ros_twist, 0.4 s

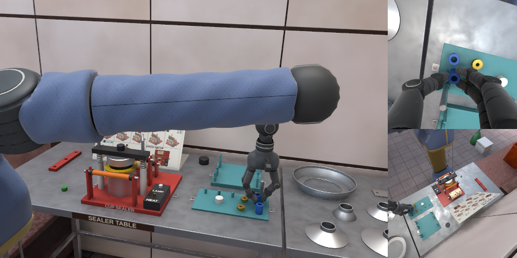R 645 -714 59, 0 0 -100, -17 98 0, 13, tips 0 -18 176, 15 17 178, -15 18 177. Base. Camera -452 -700 659, 93 20 -32, 22 -97 4

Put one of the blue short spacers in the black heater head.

twist: {linear: {x: -0.019, y: 0.161, z: 0.151}, angular: {x: 0.00, y: -0.01, z: -0.08}}
gripper: {position: 0.000}
thumb: {thumb_x: 0.000, thumb_y: 0.000, thumb_z: 0.000}
index: {index_x: 0.000, index_y: 0.000, index_z: 0.000}
middle: {middle_x: 0.000, middle_y: 0.000, middle_z: 0.000}
cmd_vel: {linear: {x: 0.000, y: 0.000}, angular: {z: 0.000}}
